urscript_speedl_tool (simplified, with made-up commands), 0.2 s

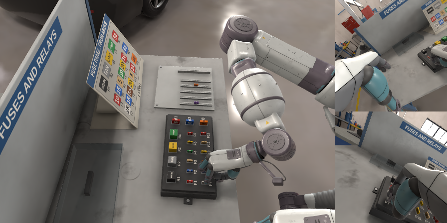R 145 837 397, -32 94 -7, -94 -32 8, 0, tips 30 55 100, 26 60 154, 8 54 93. L 245 617 154, 0 100 0, 100 0 -4, 119, tips 22 14 152, 30 -130 154, 6 -130 154. Camera 905, 1 77 63, 100 -1 0

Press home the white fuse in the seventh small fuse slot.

right: speedl(in_tool([-0.027, 0.020, -0.062, 0.00, 0.00, 0.00]), a=5)
right: rq_move(255)
right: set_thumb([0.000, 0.000, 0.000])
right: set_index([0.000, 0.000, 0.000])
right: set_middle([0.000, 0.000, 0.000])
left: speedl(in_tool([0.000, -0.001, 0.000, 0.00, 0.00, 0.00]), a=5)
left: rq_move(0)
left: set_thumb([0.000, 0.000, 0.000])
left: set_index([0.000, 0.000, 0.000])
left: set_middle([0.000, 0.000, 0.000])
